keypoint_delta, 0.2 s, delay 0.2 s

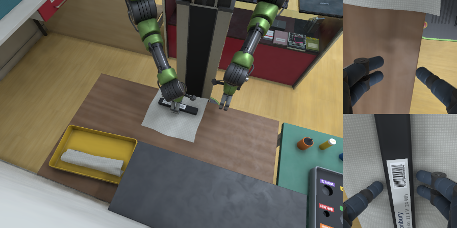R 13 882 533, 0 100 0, -35 0 -94, 46, tips 0 -32 145, 12 31 146, -12 31 146. L 234 840 519, -7 98 -20, 33 21 92, 44, tips 0 31 145, 12 -30 146, -12 -30 147. Base. Camera 902, -2 88 48, 100 2 0

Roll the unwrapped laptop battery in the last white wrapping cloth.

R500488502501501501498499493t500499500i500500500m500501500 L499501503500500503498497494t500500500i500500500
